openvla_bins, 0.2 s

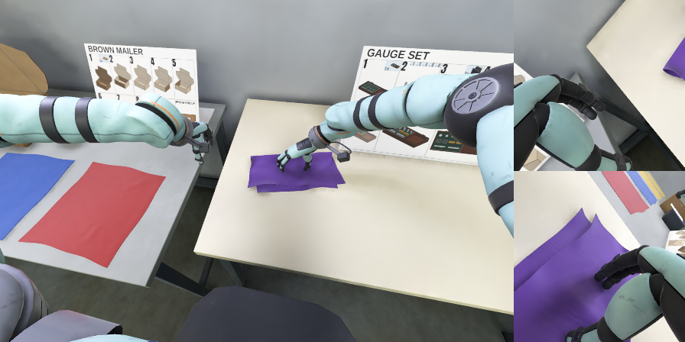R 115 -9 630, 0 60 80, -100 1 0, 61, tips 12 2 104, 18 75 106, 3 75 105. L -138 -54 539, 3 59 80, -18 79 -58, 56, tips 12 -5 105, 18 -74 105, 3 -73 105. Base. Head 11 46. Camera 516, -2 -60 -80

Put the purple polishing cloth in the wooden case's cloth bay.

128 128 128 128 128 128 146 129 137 127 128 124 128 128 126 127 128 128 128 128 128 128 177 128 128 128 128 128 128 128 128 128 128 128 128 128 128
